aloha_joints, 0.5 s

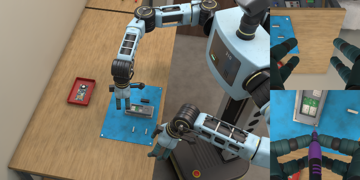R joints 86 20 -87 79 -94 90 163, 522 -51 80, 1 1 -100, 24 97 1, 3, tips 18 -10 107, 19 9 107, -19 5 109, -19 -5 109. L joints 125 67 -116 118 97 -70 -70, 478 233 178, 31 -17 -94, 49 87 0, 58, tips 19 37 131, 19 -36 131, -19 -37 131, -19 36 131. Torso joints 649. Base. Camera 707 680 1135, -19 -59 -79, -95 31 0
[2.175, 1.163, -2.018, 2.060, 1.701, -1.229, -1.217, 0.52, 0.019, 0.037, 0.131, 0.019, -0.036, 0.131, -0.019, -0.037, 0.131, -0.019, 0.036, 0.131, 1.508, 0.344, -1.526, 1.381, -1.640, 1.564, 2.847, 0.03, 0.018, -0.010, 0.107, 0.019, 0.009, 0.107, -0.019, 0.005, 0.109, -0.019, -0.005, 0.109, 0.649, 0.000, 0.000, 0.000]

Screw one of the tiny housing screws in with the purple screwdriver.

[2.176, 1.165, -2.018, 2.062, 1.700, -1.230, -1.216, 0.52, 0.019, 0.037, 0.132, 0.019, -0.037, 0.131, -0.019, -0.037, 0.131, -0.019, 0.037, 0.131, 1.511, 0.349, -1.525, 1.417, -1.641, 1.568, 2.877, 0.00, 0.017, 0.000, 0.099, 0.027, -0.006, 0.093, -0.019, -0.013, 0.092, -0.019, 0.013, 0.092, 0.649, 0.000, 0.000, 0.000]
